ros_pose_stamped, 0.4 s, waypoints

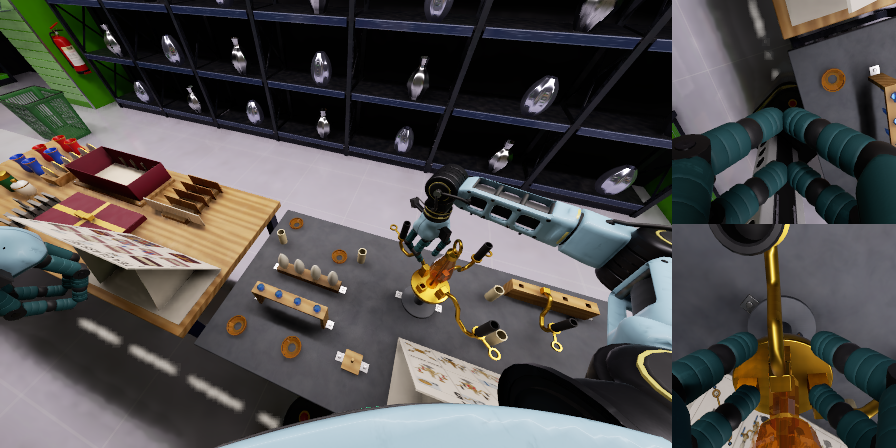R 430 -314 203, -11 -4 -99, 19 -98 2, 30, tips 18 -23 131, 19 23 131, -19 23 131, -19 -23 131. L 341 371 399, 0 0 -100, 67 -75 0, 0, tips 19 6 130, 19 -7 131, -19 -5 130, -19 9 130. Base. Head -10 50. Camera 129 -13 735, 63 -11 -77, -17 -98 0
right_pose: {position: {x: 0.4300, y: -0.3141, z: 0.2032}, orientation: {x: 0.994, y: 0.095, z: -0.054, w: 0.014}}
right_gripper: {position: 0.0295}
right_thumb: {thumb_x: 0.0185, thumb_y: -0.0226, thumb_z: 0.1310}
right_index: {index_x: 0.0186, index_y: 0.0231, index_z: 0.1309}
right_middle: {middle_x: -0.0186, middle_y: 0.0235, middle_z: 0.1313}
right_ring: {ring_x: -0.0186, ring_y: -0.0232, ring_z: 0.1311}
left_pose: {position: {x: 0.3407, y: 0.3711, z: 0.3991}, orientation: {x: 0.934, y: 0.357, z: 0.000, w: 0.001}}
left_gripper: {position: 0.0000}
left_thumb: {thumb_x: 0.0191, thumb_y: 0.0058, thumb_z: 0.1299}
left_index: {index_x: 0.0186, index_y: -0.0073, index_z: 0.1306}
left_middle: {middle_x: -0.0186, middle_y: -0.0045, middle_z: 0.1302}
left_ring: {ring_x: -0.0186, ring_y: 0.0087, ring_z: 0.1304}
base: {forward: 0.0000, left: 0.0000, turn_left: 0.000}
head: {pan: -0.174, tilt: 0.874}

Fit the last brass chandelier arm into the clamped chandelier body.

right_pose: {position: {x: 0.4352, y: -0.3790, z: 0.2715}, orientation: {x: 0.974, y: -0.219, z: -0.061, w: -0.005}}
right_gripper: {position: 0.0299}
right_thumb: {thumb_x: 0.0185, thumb_y: -0.0227, thumb_z: 0.1310}
right_index: {index_x: 0.0186, index_y: 0.0232, index_z: 0.1309}
right_middle: {middle_x: -0.0186, middle_y: 0.0234, middle_z: 0.1314}
left_pose: {position: {x: 0.3407, y: 0.3710, z: 0.3992}, orientation: {x: 0.934, y: 0.357, z: 0.001, w: 0.000}}
left_thumb: {thumb_x: 0.0191, thumb_y: 0.0043, thumb_z: 0.1292}
left_index: {index_x: 0.0186, index_y: -0.0041, index_z: 0.1287}
left_middle: {middle_x: -0.0186, middle_y: -0.0008, middle_z: 0.1283}
left_ring: {ring_x: -0.0186, ring_y: 0.0052, ring_z: 0.1290}
base: {forward: -0.0001, left: 0.0000, turn_left: 0.000}
